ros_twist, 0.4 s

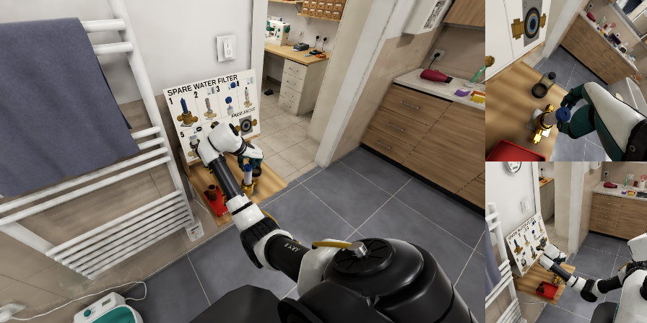R 490 -373 154, 1 1 -100, -2 -100 -1, 28, tips 14 24 125, 24 67 125, 6 67 125, -9 42 56, -22 41 51. Base. Head -35 43. Camera 70 -50 684, 59 -42 -69, -57 -82 1

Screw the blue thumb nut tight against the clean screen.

twist: {linear: {x: 0.000, y: 0.000, z: 0.000}, angular: {x: 0.01, y: 0.00, z: 1.52}}
gripper: {position: 0.041}
thumb: {thumb_x: 0.000, thumb_y: -0.014, thumb_z: 0.001}
index: {index_x: 0.000, index_y: 0.012, index_z: 0.000}
middle: {middle_x: 0.000, middle_y: 0.017, middle_z: 0.000}
ring: {ring_x: -0.002, ring_y: -0.004, ring_z: 0.014}
little: {little_x: 0.001, little_y: -0.003, little_z: 0.012}
cmd_vel: {linear: {x: 0.000, y: 0.000}, angular: {z: 0.000}}
head: {pan: 0.00, tilt: 0.00}
